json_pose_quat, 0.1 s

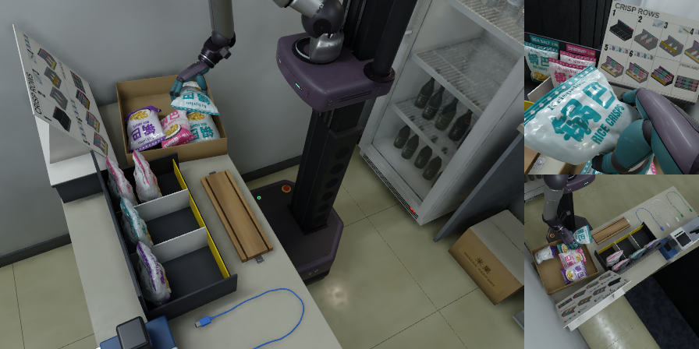R 411 -130 1020, 19 44 -88, 98 -9 17, 70, tips 15 0 124, 21 87 125, 4 84 125, -13 80 121, -28 82 109. Base. Camera 683 838 1896, -32 -55 -77, -90 42 8
{"arm": {"position": [0.411, -0.130, 1.020], "rotation": [0.096, -0.702, -0.668, -0.228], "gripper": 0.070, "thumb": [0.015, 0.000, 0.124], "index": [0.021, 0.087, 0.125], "middle": [0.004, 0.084, 0.125], "ring": [-0.013, 0.080, 0.121], "little": [-0.028, 0.082, 0.109]}, "base": [0.000, 0.000, 0.000]}

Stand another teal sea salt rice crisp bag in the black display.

{"arm": {"position": [0.405, -0.074, 1.014], "rotation": [0.152, -0.684, -0.643, -0.309], "gripper": 0.055, "thumb": [0.015, 0.004, 0.124], "index": [0.021, 0.084, 0.126], "middle": [0.004, 0.083, 0.125]}}
